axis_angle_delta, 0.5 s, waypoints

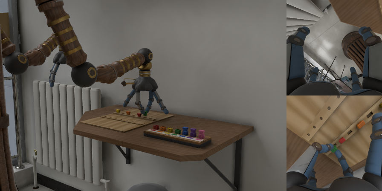R 609 -432 55, 0 0 -100, 99 -17 0, 12, tips 0 -16 179, 138 0 164, 0 15 179, -136 0 166. L 592 85 175, 0 0 -100, 0 -100 0, 195, tips 0 110 179, 110 0 179, 0 -110 179, -110 0 179. Camera -939 -1260 432, 87 47 -17, 48 -88 0

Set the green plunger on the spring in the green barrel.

right position: -5.8 -7.3 4.2; rotation: 0.41 0.83 -0.38 0.1; gripper: 0.0; thumb: 0.0 0.2 -0.2; index: -0.1 0.0 0.0; middle: 0.0 -0.3 -0.1; ring: -0.5 0.0 -0.5
left position: 0.0 0.0 0.0
